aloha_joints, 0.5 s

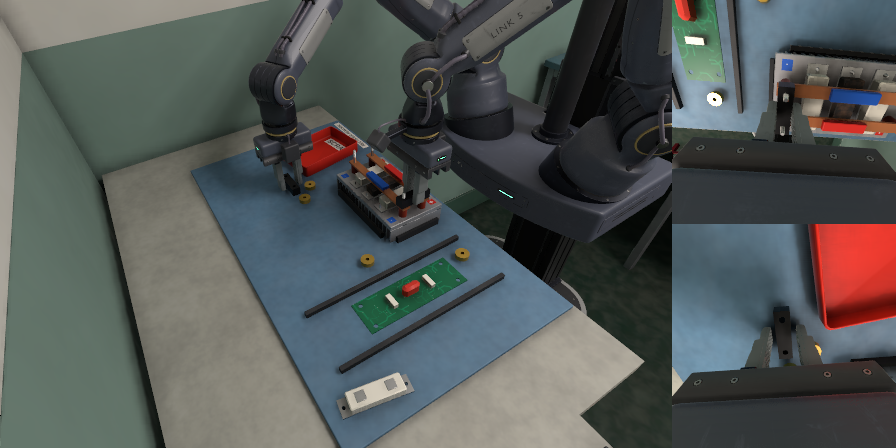R joints 12 47 19 82 -40 60 -65, 551 -221 26, 0 0 -100, -100 2 0, 30. L joints -40 36 -14 103 -12 52 35, 413 30 90, 0 0 -100, -2 -100 0, 17. Torso joints 454. Base. Camera 804 458 551, -34 -65 -68, -85 52 -6
[-0.701, 0.625, -0.249, 1.800, -0.207, 0.905, 0.606, 0.15, 0.207, 0.815, 0.326, 1.428, -0.695, 1.052, -1.134, 0.27, 0.454, 0.000, 0.000, 0.000]

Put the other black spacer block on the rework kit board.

[-0.722, 0.570, -0.246, 1.762, -0.206, 1.002, 0.607, 0.00, 0.187, 0.749, 0.346, 1.430, -0.662, 1.121, -1.140, 0.23, 0.454, 0.000, 0.000, 0.000]
